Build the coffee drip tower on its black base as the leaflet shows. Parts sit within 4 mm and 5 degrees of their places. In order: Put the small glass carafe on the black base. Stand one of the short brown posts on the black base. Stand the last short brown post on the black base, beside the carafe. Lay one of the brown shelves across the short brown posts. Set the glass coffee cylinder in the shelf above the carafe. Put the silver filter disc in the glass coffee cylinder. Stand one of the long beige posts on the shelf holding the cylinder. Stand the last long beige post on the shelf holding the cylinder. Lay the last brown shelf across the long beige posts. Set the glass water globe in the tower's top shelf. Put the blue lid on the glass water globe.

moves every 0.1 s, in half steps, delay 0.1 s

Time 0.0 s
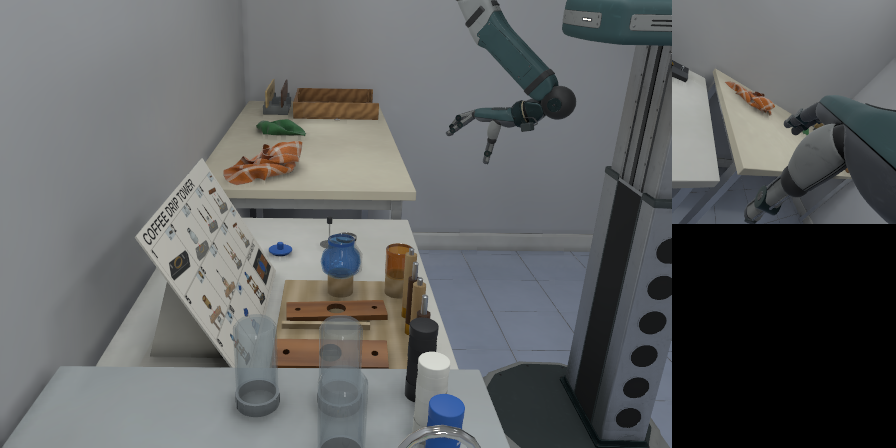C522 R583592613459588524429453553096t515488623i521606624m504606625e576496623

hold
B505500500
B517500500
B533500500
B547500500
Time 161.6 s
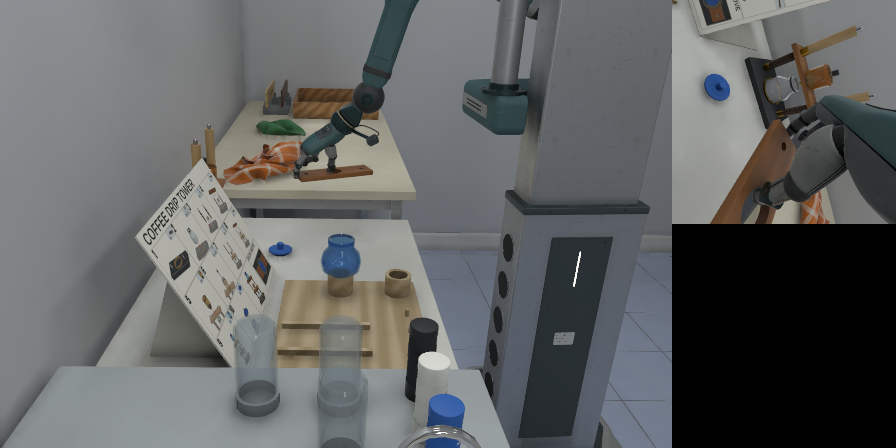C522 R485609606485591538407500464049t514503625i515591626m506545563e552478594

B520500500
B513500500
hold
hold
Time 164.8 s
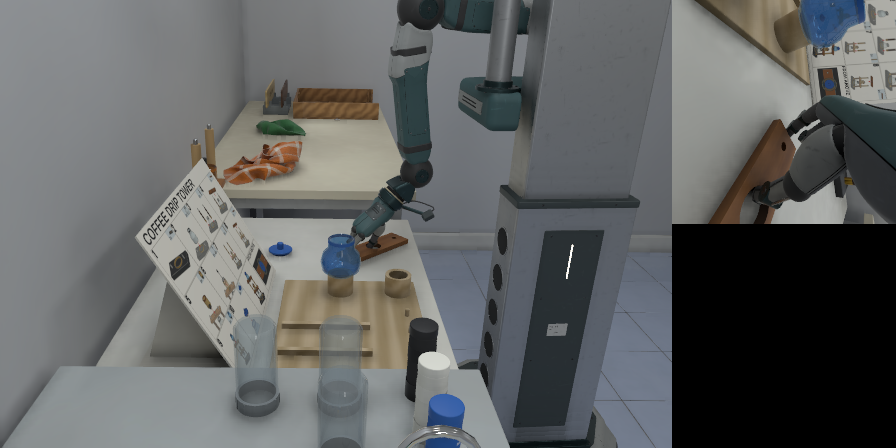C522 R513648570472591531426500433049t514504625i515591626m506545563e542510575

hold
Rt500515500i502485500
Rt500505500i501495500
Rt500499500i500501500
Rt500497500i500503500
Rt500495500i500505500
Rt501492500i501508500m500499505
Ri501508500m500498507
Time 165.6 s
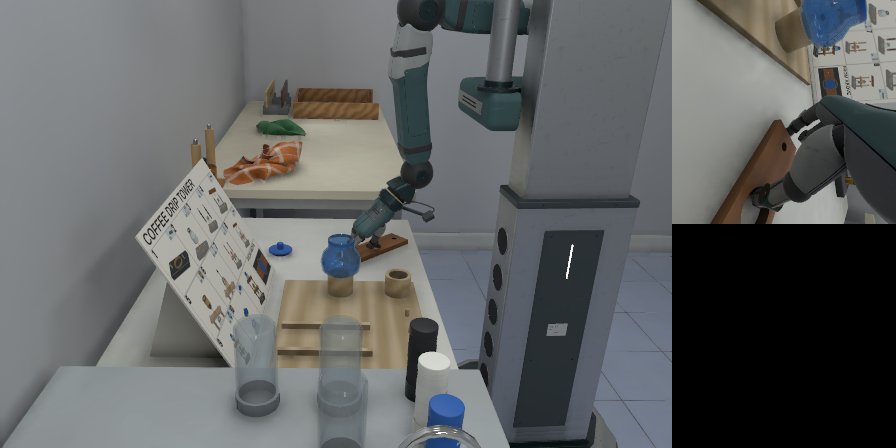C522 R513648570472591531426500433055t514500624i514594625m506545563e542510575

Rt501497500i501504500m500499508
Ri500499500m500500506
Rm500500505
R500494500
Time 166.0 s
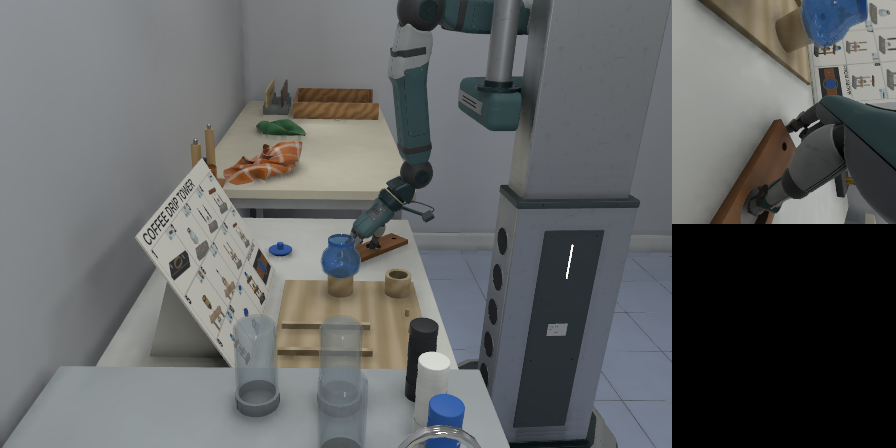C522 R513648570472591531426500433063t515494624i515601625m506544571e542510575

R500478500
R499458503
R497440514500504500500
R490430530499510498500
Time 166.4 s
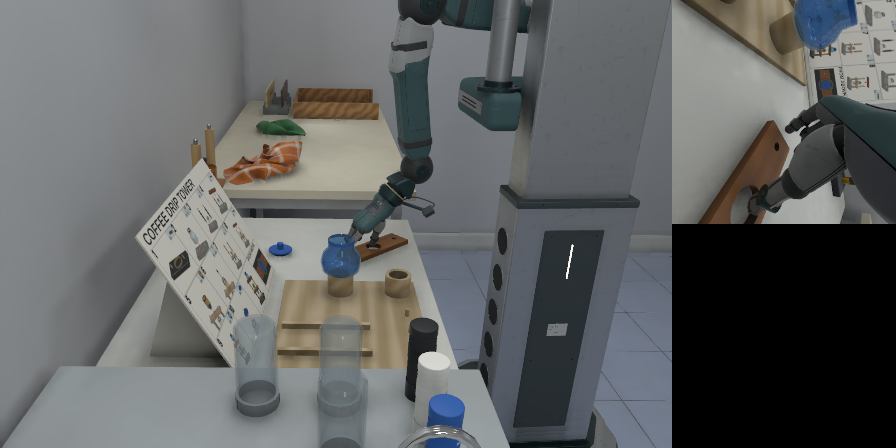C522 R513644570472591531426500433062t515494624i515600625m506543574e543506575

R480430555496520498500
R473436576493530497500
R469442589491534496500
R467446590488536496500
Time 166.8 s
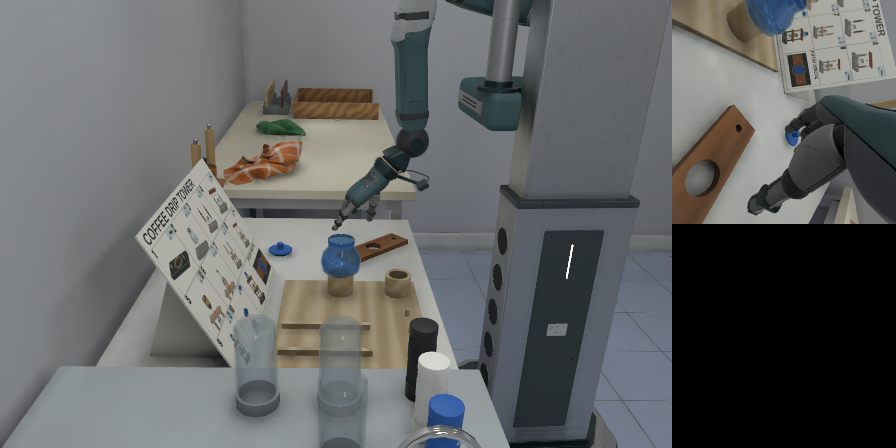C522 R510631578476592532420500441062t515494624i515600625m506543574e545492583

R468448591488538496500
R467448594489536498500
R467448597489536498500
R466448600489536498500
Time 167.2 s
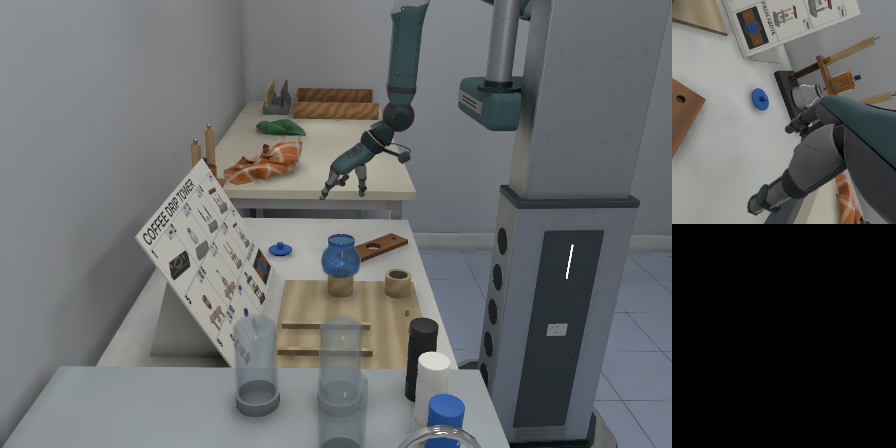C522 R503619598488595528406498466062t515494624i515600625m506543574e550481596

R466450600490532499500
R468458596493528500500
R473478581497520499500
R482496561500514500500
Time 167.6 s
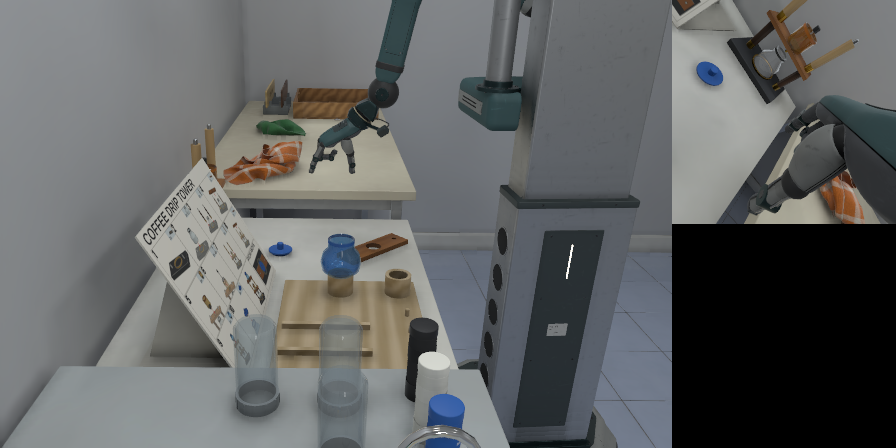C522 R497610615494597523401497487062t515494624i515600625m506543574e555474607

R491502534
hold
R502500503
hold
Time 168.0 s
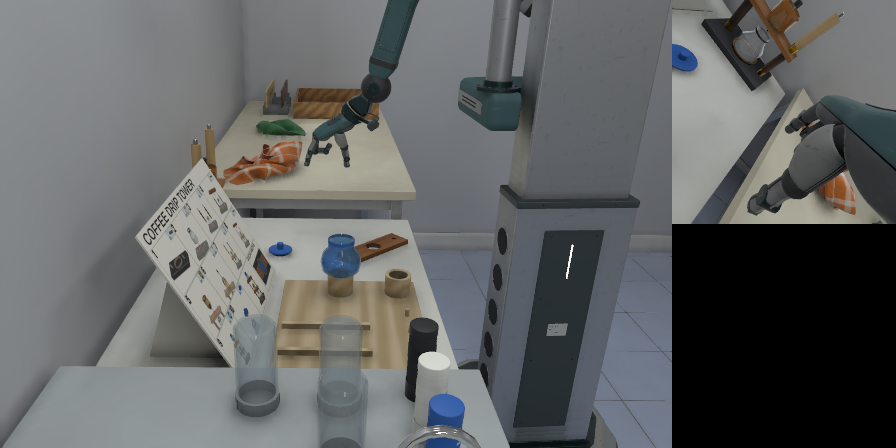C522 R494608626497597522400497496062t515494624i515600625m506543574e555475611

hold
R500500500
R500500500 B498500501
B493500501
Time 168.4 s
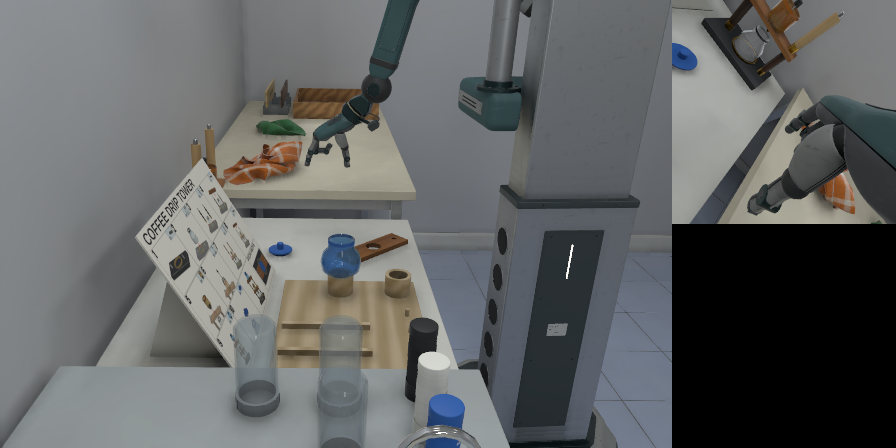C522 R494608626496597523400497496062t515494624i515600625m506543574e555475611

B484500500
B475500499
B467500499
B459500499
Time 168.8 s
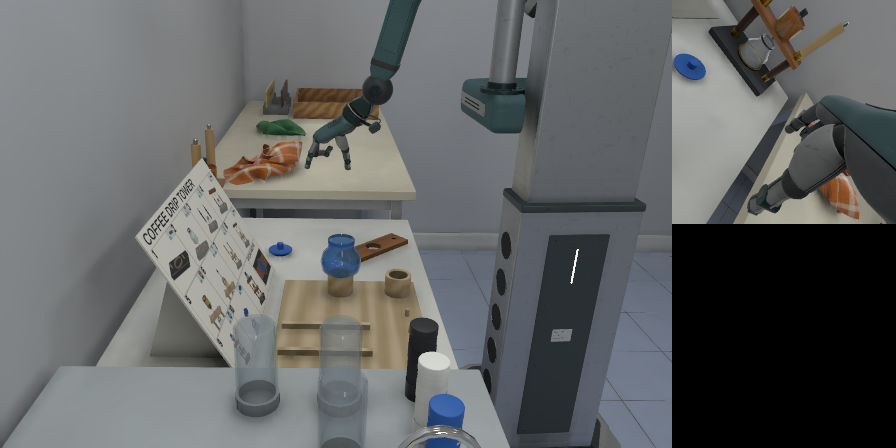C522 R494609618496597523400497496062t515494624i515600625m506543574e556475605

B452500499
B446500499
B440500499
B435500499
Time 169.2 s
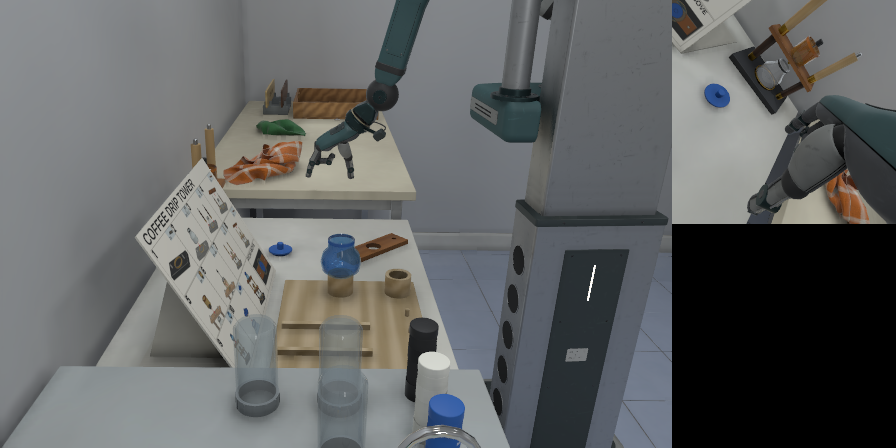C522 R496608598497597523400497496062t515494624i515600625m506543574e557475586

B432500498
B429500498
B427500498
B426500499
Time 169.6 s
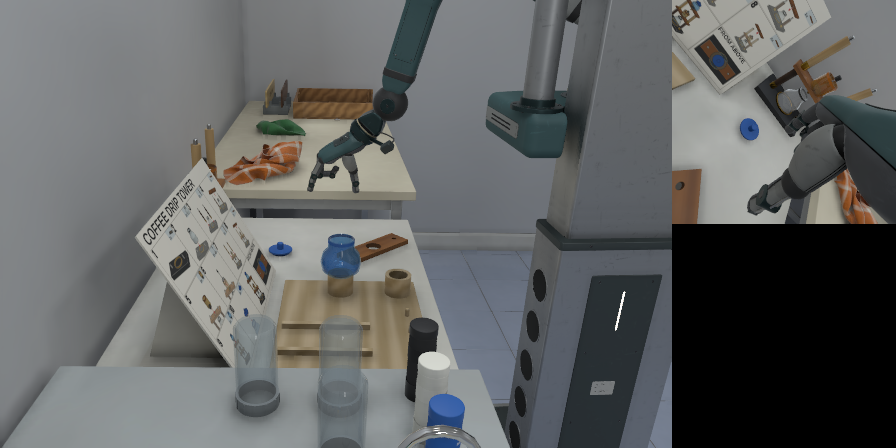C522 R498609570497597523400497496062t515494624i515600625m506543574e559475559

B427500499
B428500499
B430500499
B433500499
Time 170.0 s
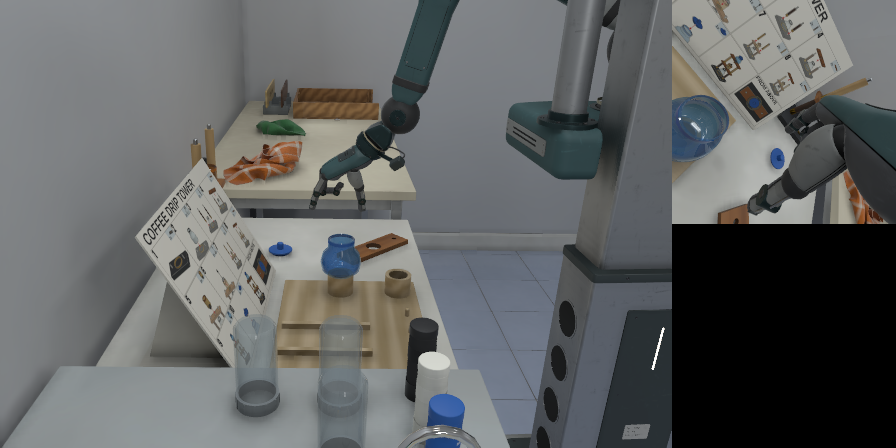C522 R500608540497597523400497497062t515494624i515600625m506543574e561475528

B438500499
B443500499
B449500499
B456500499
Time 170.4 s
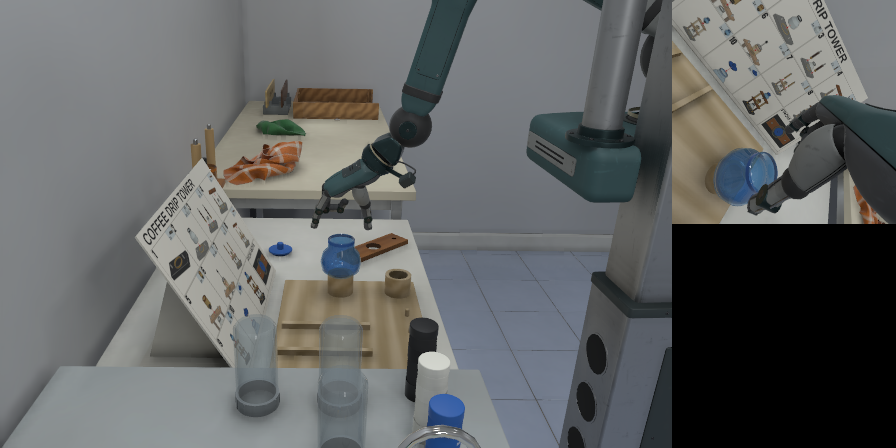C522 R502608517497597523400497497062t515494624i515600625m506543574e563475502

B463500499
B471500499
B480500499
B489500500
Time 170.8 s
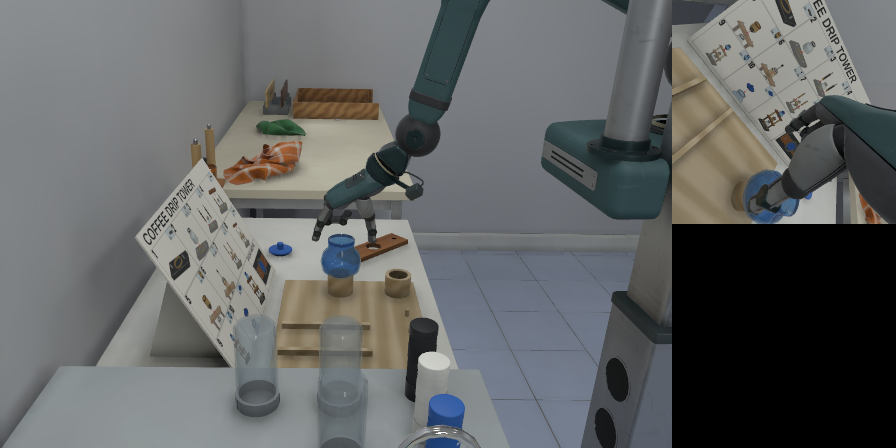C522 R503608501497597523400497497062t515494624i515600625m506543574e564475486

hold
hold
hold
hold
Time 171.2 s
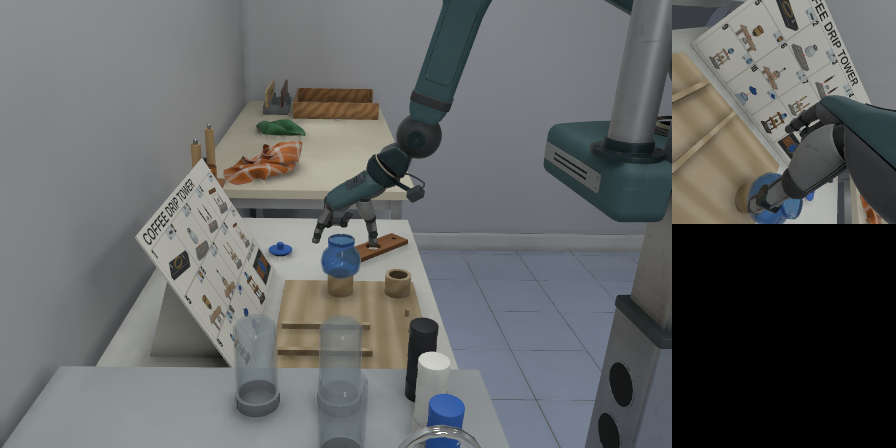C522 R503608499497597523400497497062t515494624i515600625m506543574e565475483

R505494518500504500500
R511488543500510500500
R517492570498516501500
R522502588498522501500
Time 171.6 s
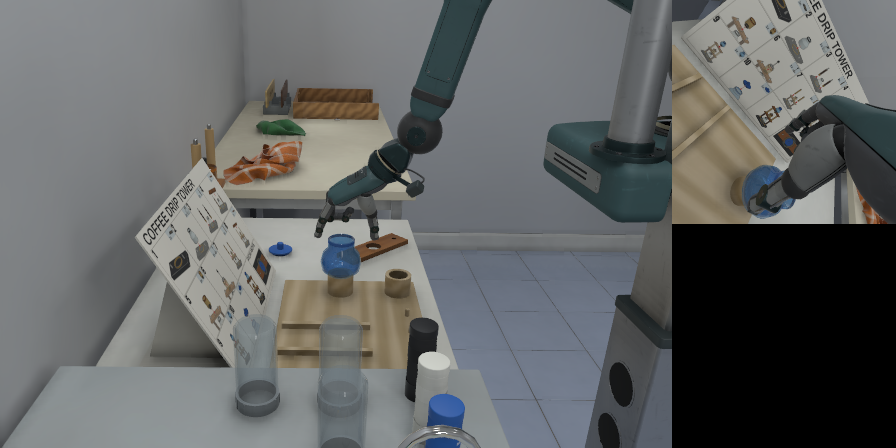C522 R505607505498597523400497502062t515494624i515600625m506543574e566474485

R523514602496526501500
R525522608496530501500
R528530608493532500500
R527534607491532501500
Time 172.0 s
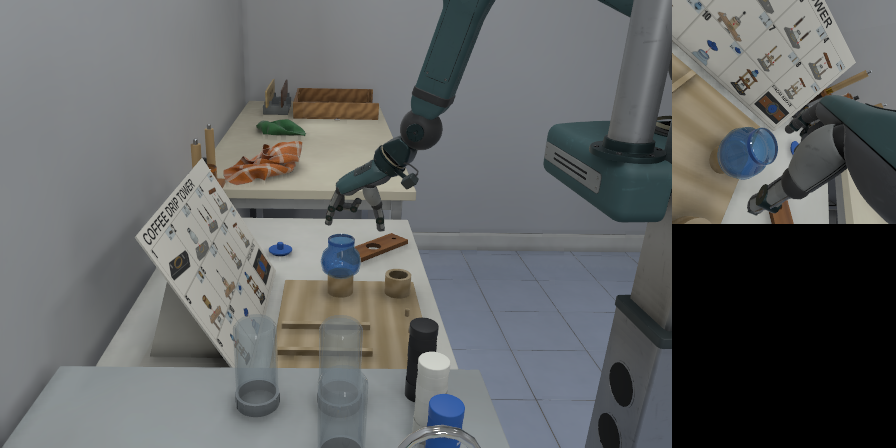C522 R509610525501598519402497521062t515494624i515600625m506543574e568477496

R527536607492534503500
R527538607491534504500
R527540604491534504500
R528542601489534505500
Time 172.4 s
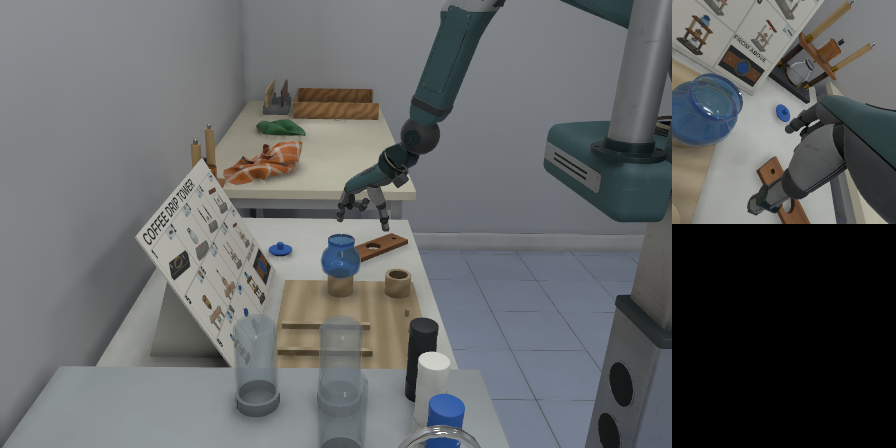C522 R514618546504599511410498544062t515494624i515600625m506543574e570485508

R528542601490534507500
R528542601490534507500
R527542600492532505500
R525540593493528504500
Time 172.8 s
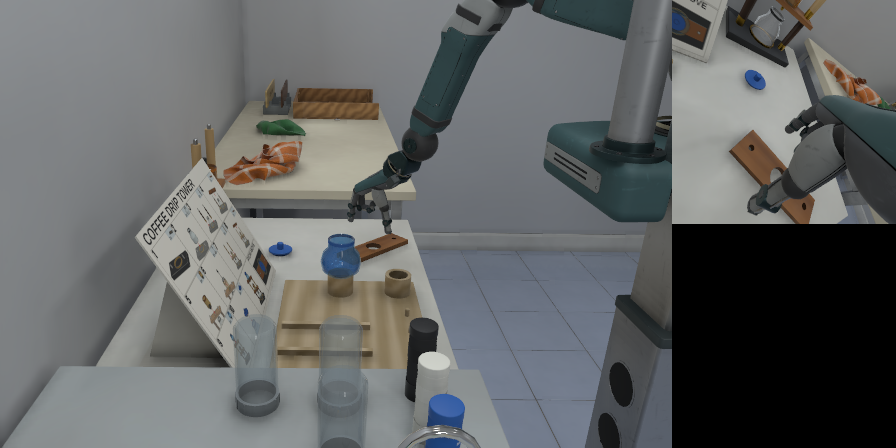C522 R520627566502600502424500565062t515494624i515600625m506543574e573496520

R520534575497518502500
R515526552498510501500
R509514528501504502500
hold
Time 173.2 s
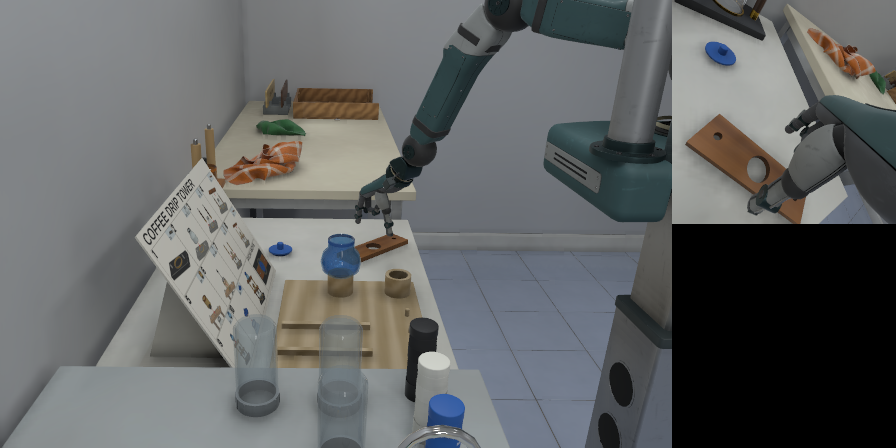C522 R523634580500600499433501574062t515494624i515600625m506543574e576506527

hold
hold
R503500501500500500500
Rt500499500i501501500m500500505
Rt500497500i504503500m499502521
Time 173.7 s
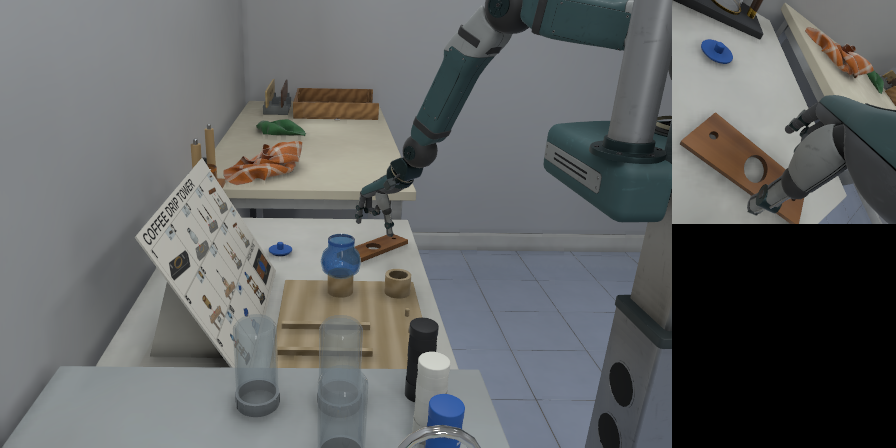C522 R523634580500600500433500574062t515494624i515600625m506543574e577507527

Rt500495499i507505499m498523542
Rt500495499i507505499m500555545
Ri505503499m501554530
Rm502538511
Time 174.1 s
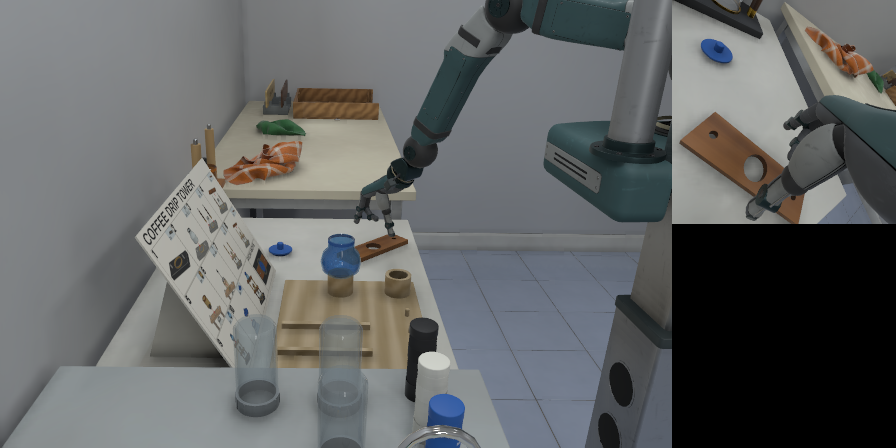C522 R523634581500600500433500574078t515490624i521603625m504563616e577507528

Rm501519500
hold
hold
hold
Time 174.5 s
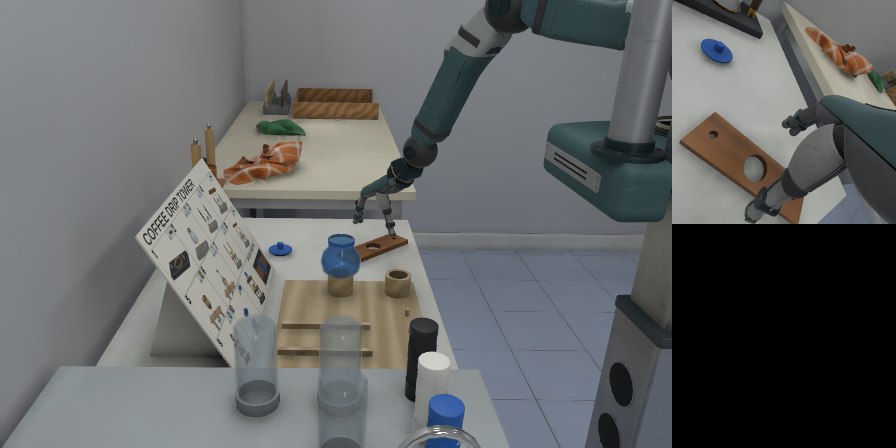C522 R523634581500600500433500574096t515488623i523603625m506603626e577507528

Rm500501500
R500506500t500513501i500492500m500490500
R500520500t500516501i500489500m500488500
R500536500t500514501m500488500
R501550502t500505500m500495500
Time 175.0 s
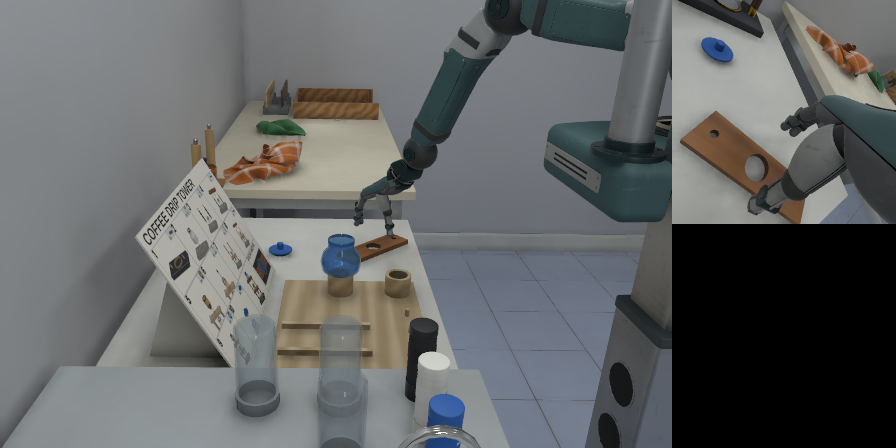C522 R523636580500600500433500574084t515498624i523596626m506598625e576508528

R501554502t500503500i501496500m500495500
R500544500i501499500m500499500
R500530500t500508500i500497500m500497500
R502514499t500502500i500499500m500499500
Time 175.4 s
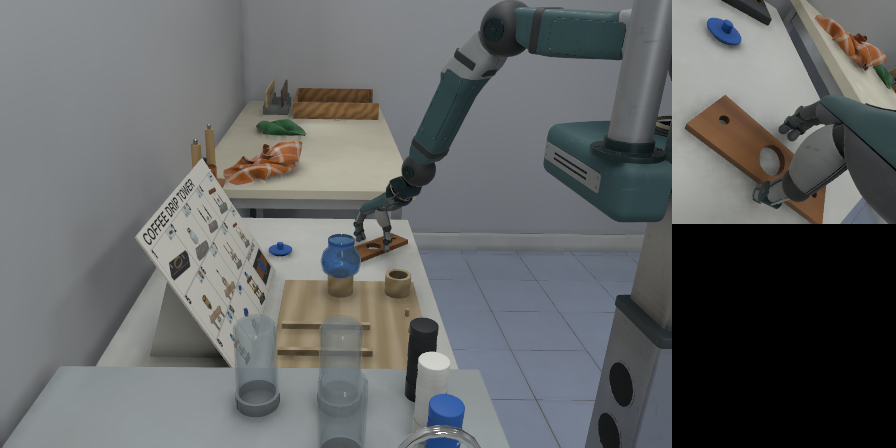C522 R523645581500600500433500574072t515504624i524590625m506592625e576518529

Rt500508500i499495500m500495500
Rt500497500i500499500m500497500
hold
Rt500503500i500495500m500495500
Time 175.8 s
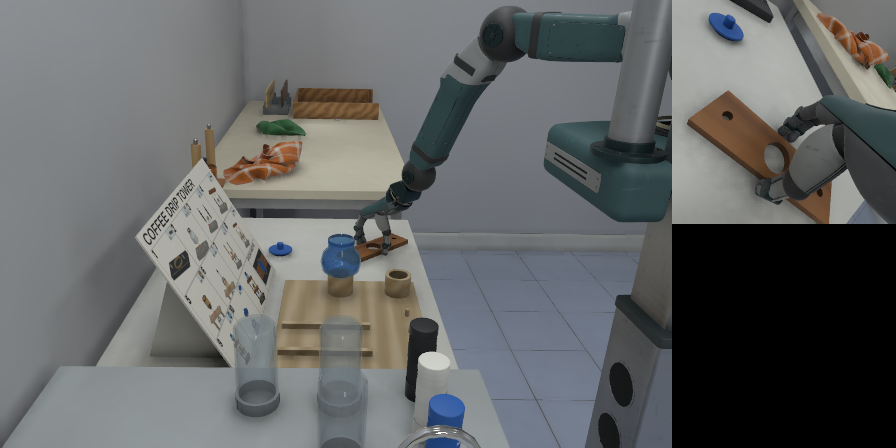C522 R523648581500600500433500574064t515509625i523587625m506588625e576519529

Rt500504500i500495500
Rt500504500i500495500m500495500
Rt500504500i500495500m500495500
Ri500495500m500495500
Rt500504500i501500500m500495500
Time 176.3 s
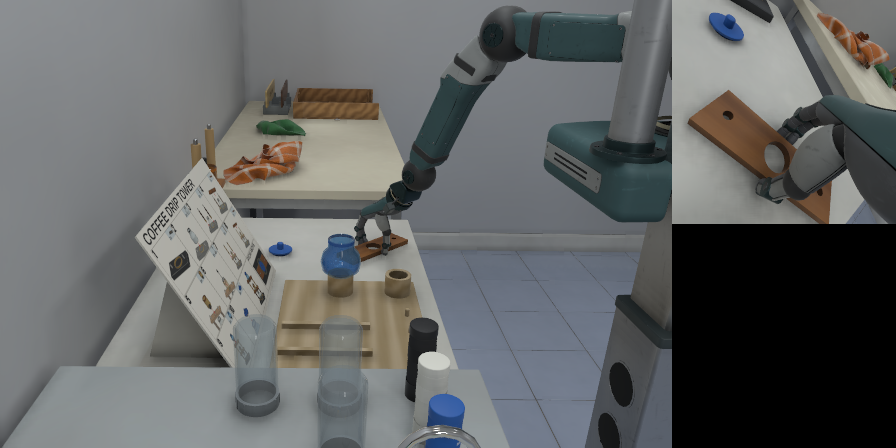C522 R523648581500600500433500574058t515510625i524583625m506584625e576519529

Rt500499500i500501500m500495500
Rt500506500i500497500m500498500
Rt501514499i499493500m500495499
Rt501522497i499489499m500492498
Rm500491498
Rt501521497i499489499m500490498
hold
R499502498
hold
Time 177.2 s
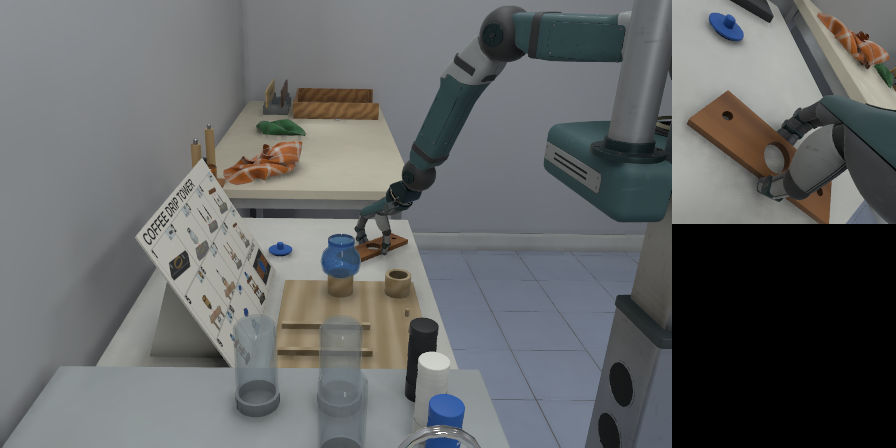C522 R523648581500600500433500574053t515513625i524580626m506580625e576519529

R499492498
R497472499
R487444499500498500500
R470420491500494500500
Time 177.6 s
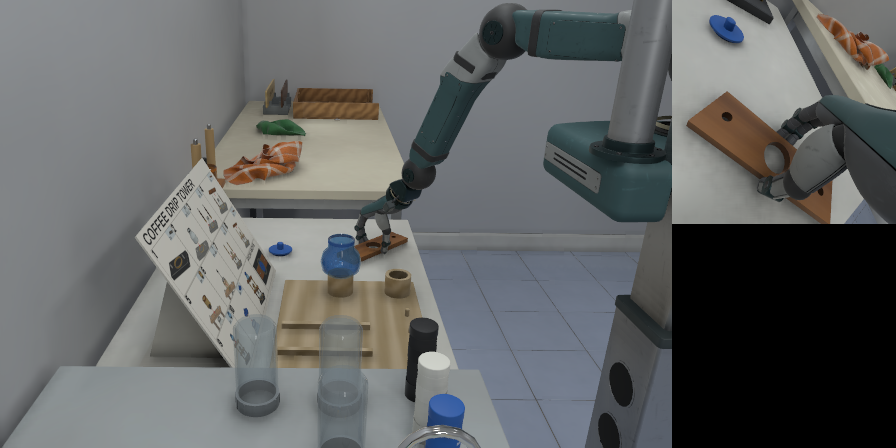C522 R523647580500600500433500574053t514513625i524580626m506580625e576517528

R451406484500492500500
R439402480500490500500
R436404479500490500500
R434404479500490500500
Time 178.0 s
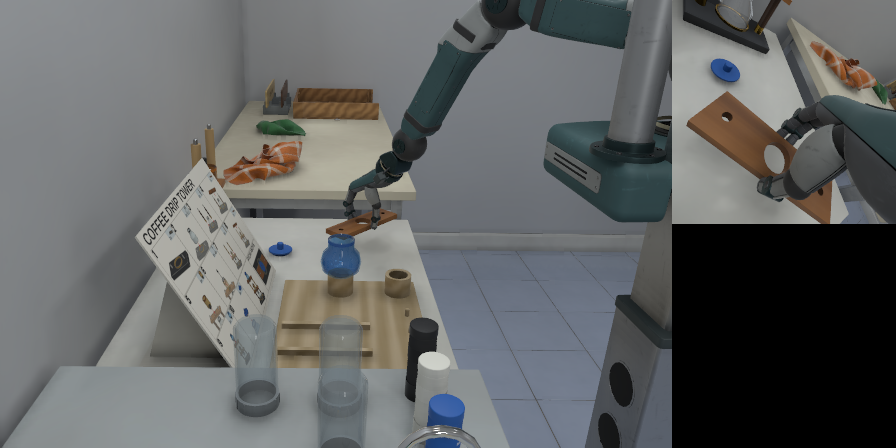C522 R514628578500600500429500570053t514513625i524580626m506580625e574503524

R433406477500490500500
R431404475500490500500
R431406475500490500500t503521497
R431406475500490500500
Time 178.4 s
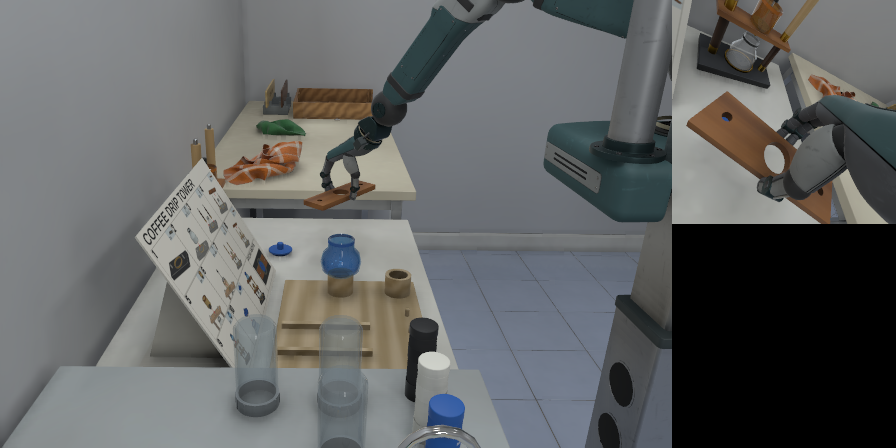C522 R501608573500600500424500565053t514513625i524580626m506580625e572492517

R431406475500490500500
R430406477500492500500
R430406477500492500500
R429408475500490500500
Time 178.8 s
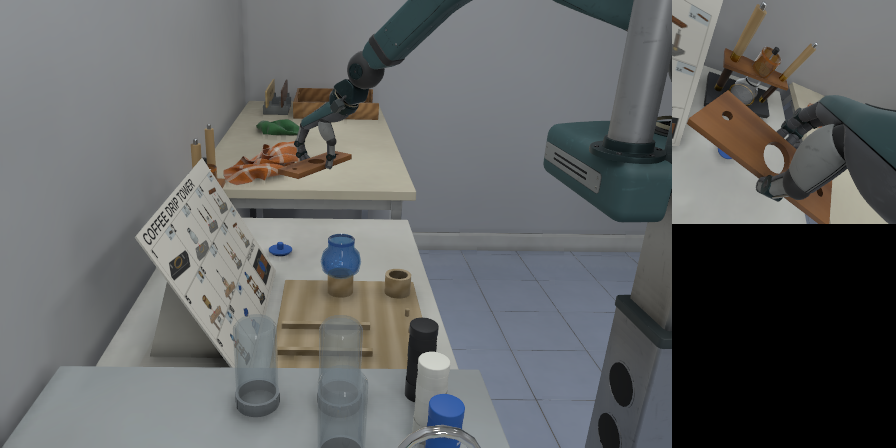C522 R488591569500600500420500560053t516512625i524580626m506580625e571486511

R428410473500490500500
R425416473500492500500
R429428475500492500500
R438454478500492500500
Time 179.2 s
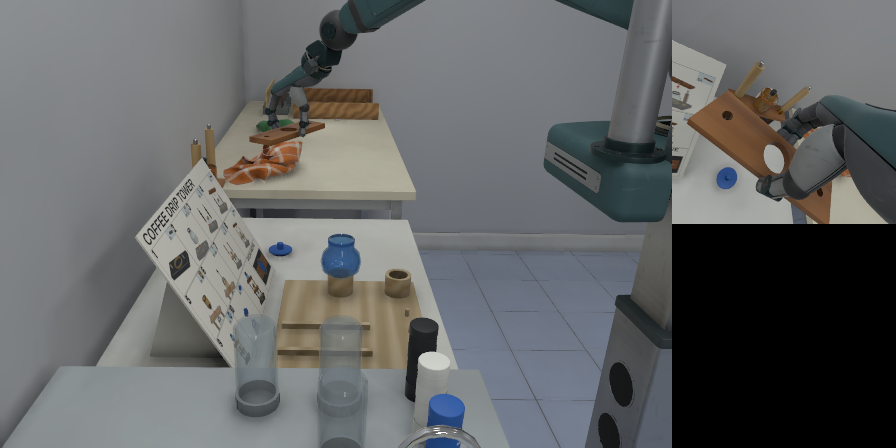C522 R473572564500600500416500554053t516513625i524580626m506580625e568486507

R454476485
R477492491
R494498499501500502500
hold
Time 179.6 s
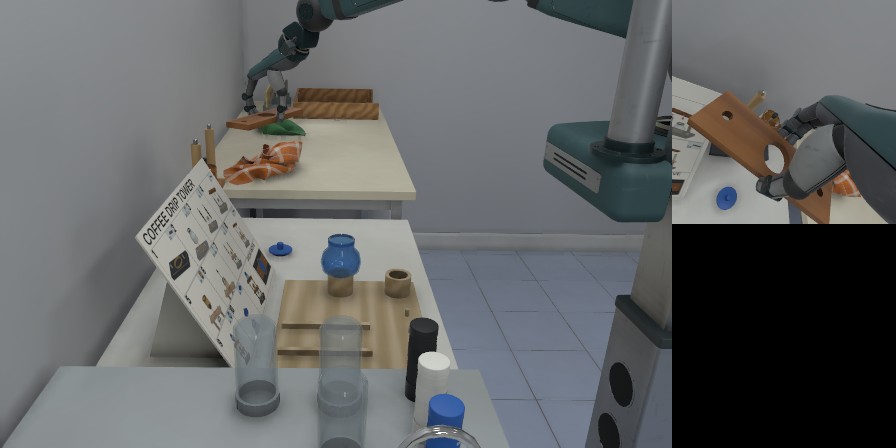C522 R462563560500600499414501550053t516513625i524580626m506580625e564493506

hold
R499498498 B501500499
Rt500521497 B506500500
B514500500
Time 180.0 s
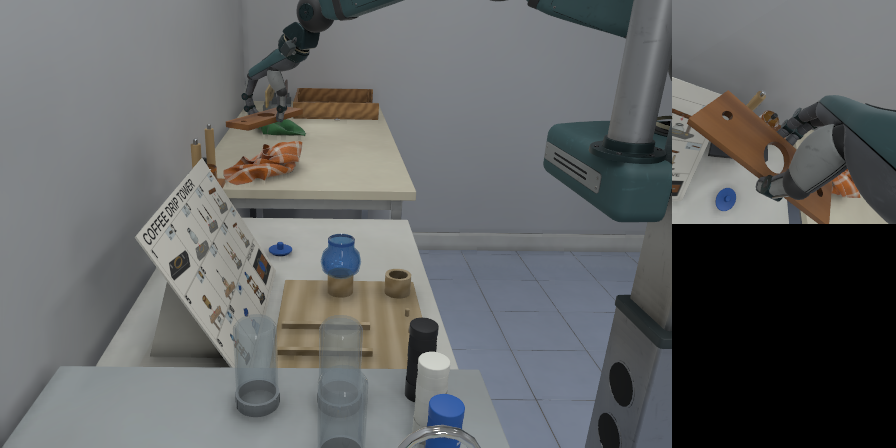C522 R462563560500600500414500550053t516513625i524580626m506580625e564493506

B524500501
B532500502
R501502502 B540500502
B547500503
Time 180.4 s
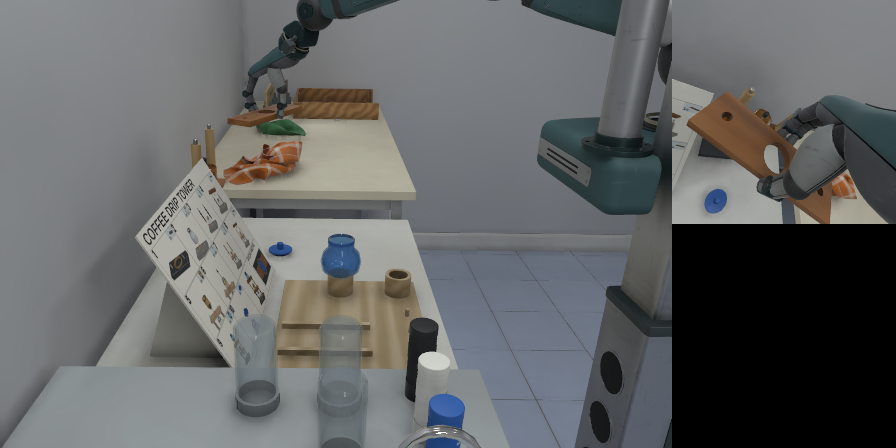C522 R461563567500600500414500550053t515513625i524580626m506580625e563493514

B554500503
B560500503
B565500503
B568500503
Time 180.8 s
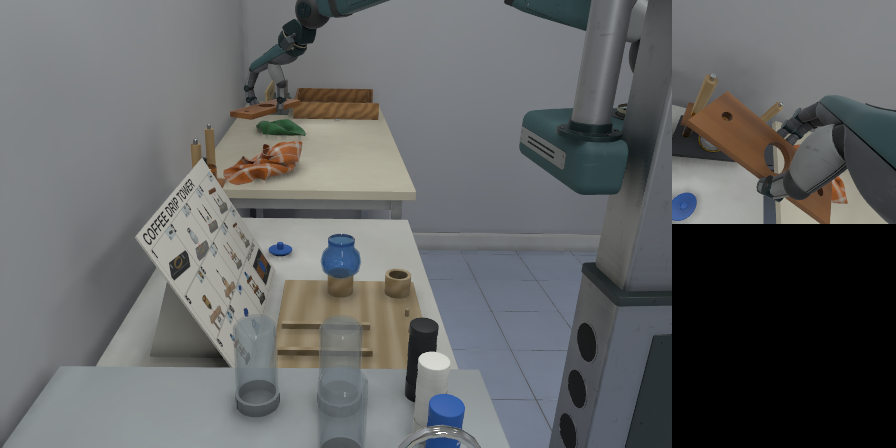C522 R459563589499600500413500550053t515513625i524580626m506580625e561492535

R500498500500500500500 B571500503
B573500503
B574500504
B573501504
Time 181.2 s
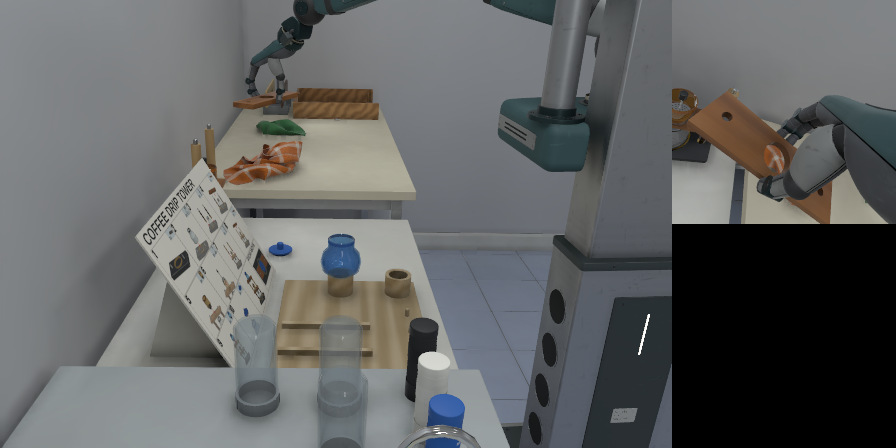C522 R456563617500600500413500549053t515513625i524580626m506580625e559493564

B572501504
B569500502
B566500501
B561500502
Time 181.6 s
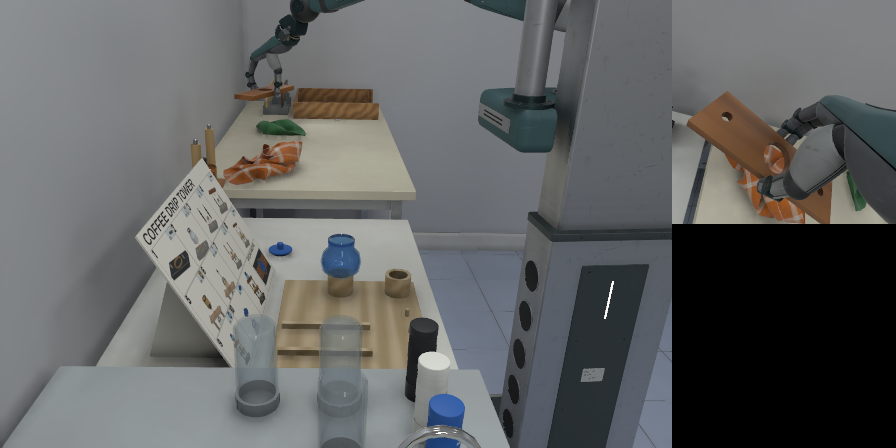C522 R452563645500600500412500548053t515513625i524580626m506580625e556493593

B555500503
B548500502
B542500502
Rt502521497m499490498 B535500502
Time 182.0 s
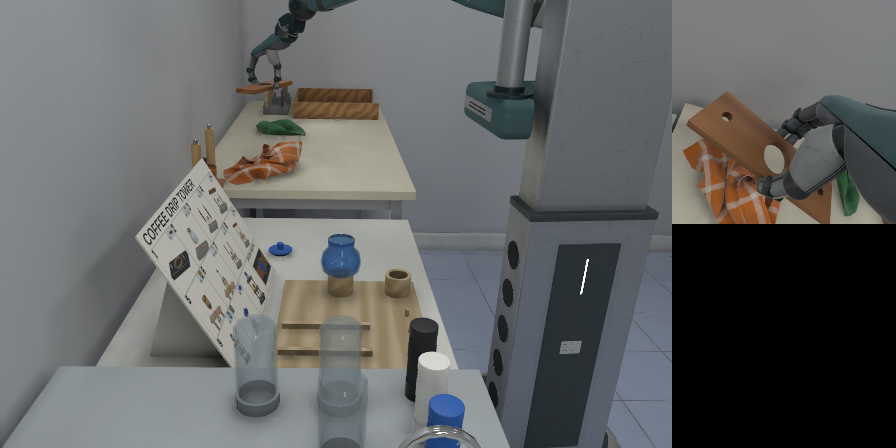C522 R450563668500600500412500548053t515513625i524580626m506580625e553493616

B526500501
B517500501
B508500500
B502500505
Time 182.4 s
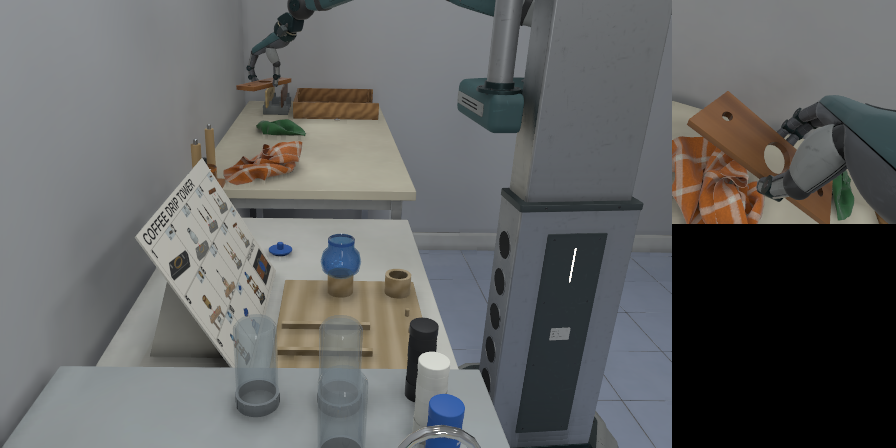C522 R448563679500600500412500547053t515513625i524580626m506580625e552493628

B500500518
R501500497 B500500535
R498500497 B500500551
B500500563
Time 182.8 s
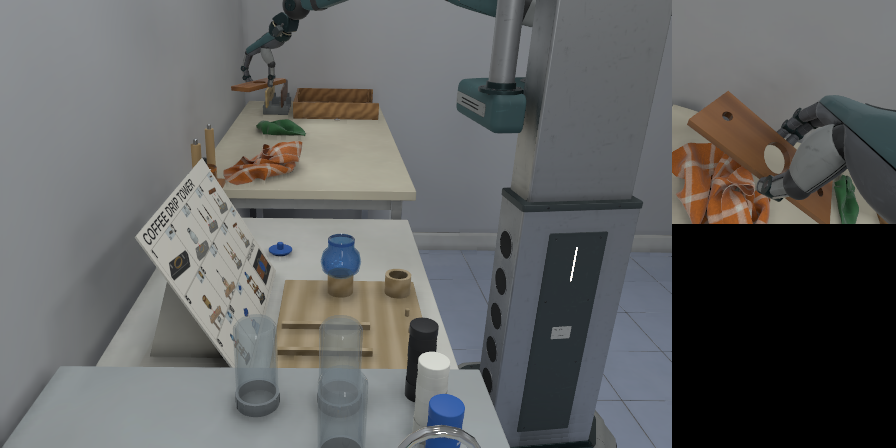C522 R443563670499600500410500543053t515513625i524580626m506580625e550493625

B500500570
R502498499 B500500572
B500500569
B500500563
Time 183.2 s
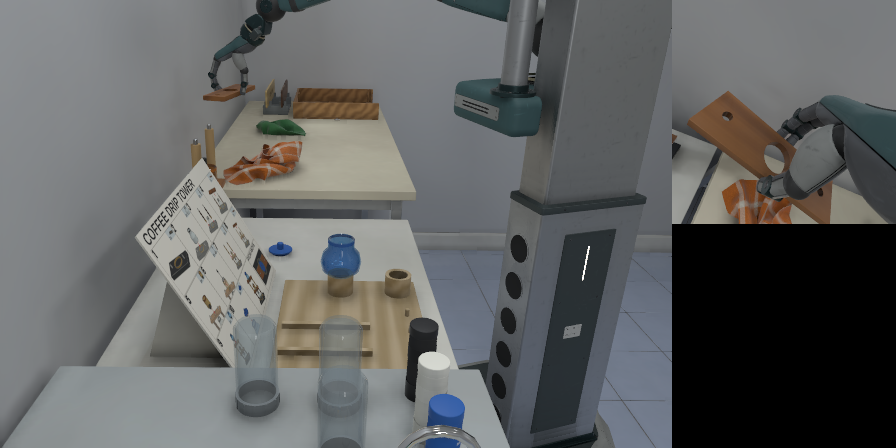C522 R430563638500600500404500527053t515513625i524580626m506580625e542493609

B500500552
B500500538
R500500502 B500500521
R501500504
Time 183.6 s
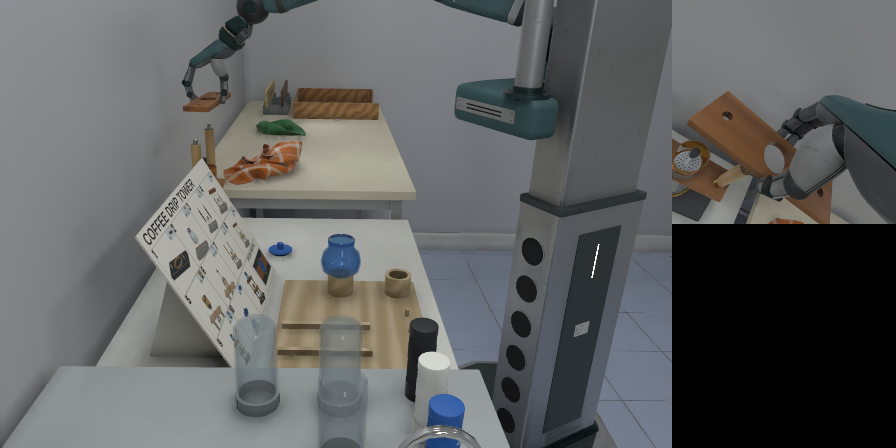C522 R422563602500600500400500509053t515513625i524580626m506580625e537493596

R501500504
R500498502
hold
hold
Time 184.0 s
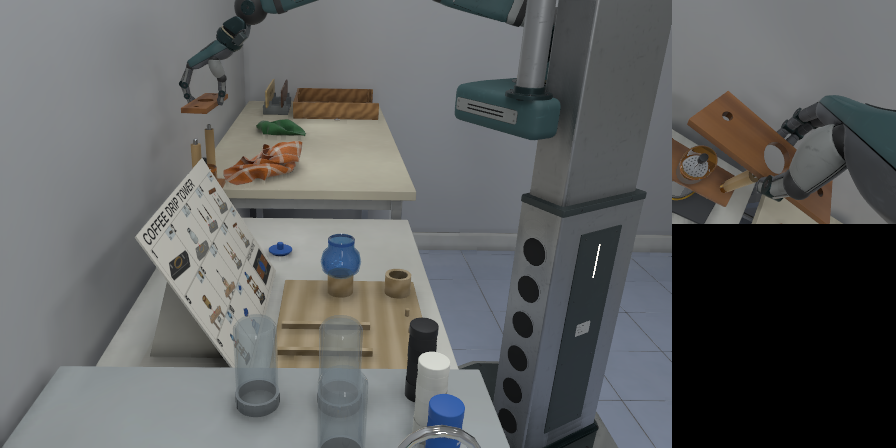C522 R421563600500600500400500508053t515513625i524580626m506580625e537493595

hold
R500508488500498500500
R500516472500496500500
R503524459500494500500
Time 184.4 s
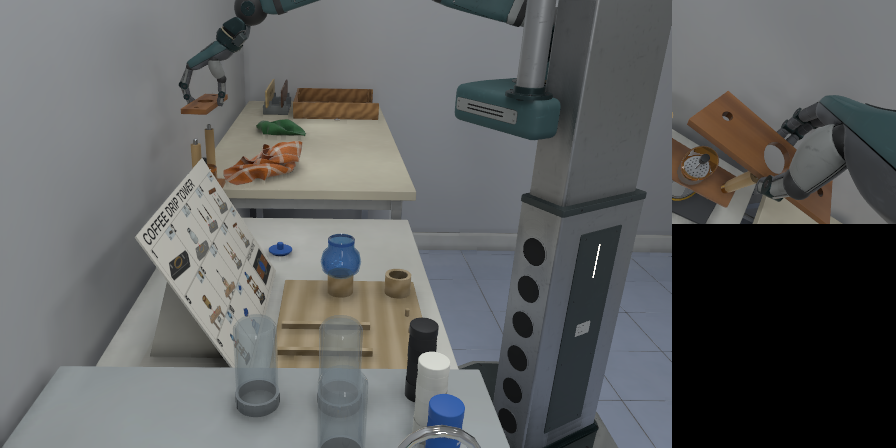C522 R421564599500600500400500508053t515513625i524580626m506580625e537493595

R502528453500494500500
R502528451500494500500
R502528451500494500500
R500524458500494500500
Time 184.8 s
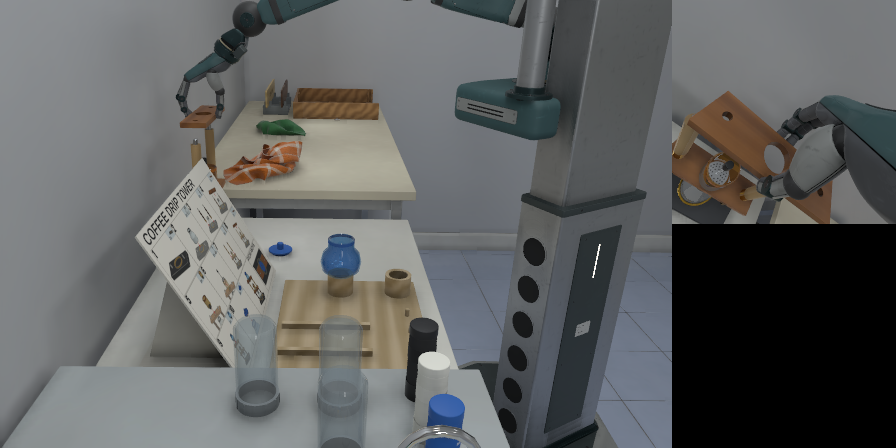C522 R422570589500600499400500503053t515513625i524580626m506580625e536495591

R500518470500496500500
R502508484
R501504494
R502506498
